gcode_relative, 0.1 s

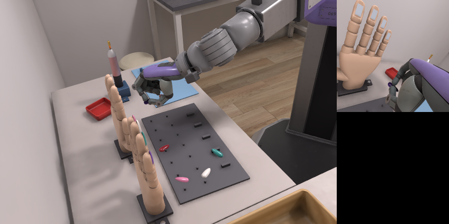R 661 -373 872, 28 -29 -91, 12 -94 33, 0, tips 18 38 104, 19 55 103, 7 33 78, -8 30 70, -17 30 62. Base. Camera 1126 35 1312, -64 -47 -61, -52 85 -11

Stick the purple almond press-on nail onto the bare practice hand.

G91 G1 X2.7 Y-0.7 Z3.0 A-1.8 B1.4 C3.1 S0.0
